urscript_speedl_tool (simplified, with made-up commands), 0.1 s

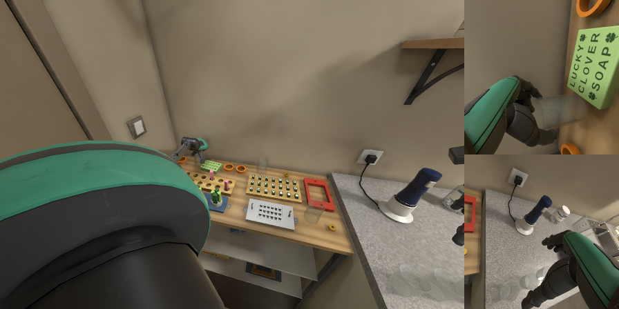R 492 312 192, 0 100 0, 78 0 63, 96, tips 15 -12 123, 21 106 124, 4 106 125, -13 107 122, -28 104 102. L -211 529 792, -46 76 45, -71 0 -71, 40, tips 15 -9 125, 15 -85 126, 6 -44 74, -10 -40 66, -21 -39 60. Base. Head 51 34. Camera 612, 0 57 82, 100 1 0

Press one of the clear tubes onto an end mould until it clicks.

right: speedl(in_tool([0.000, 0.000, 0.000, 0.00, 0.00, 0.00]), a=5)
right: rq_move(0)
right: set_thumb([0.000, 0.000, 0.000])
right: set_index([0.000, 0.000, 0.000])
right: set_middle([0.000, 0.000, 0.000])
right: set_ring([0.000, 0.000, 0.000])
right: set_little([0.000, 0.000, 0.000])
left: speedl(in_tool([-0.006, 0.000, -0.006, 0.00, 0.00, 0.00]), a=5)
left: rq_move(160)
left: set_thumb([0.002, -0.016, 0.000])
left: set_index([0.000, 0.000, 0.000])
left: set_middle([0.000, 0.000, 0.000])
left: set_ring([0.000, 0.000, 0.000])
left: set_little([0.000, 0.000, 0.000])
set_base([0.000, 0.000, 0.00])
set_head([0.00, 0.00])
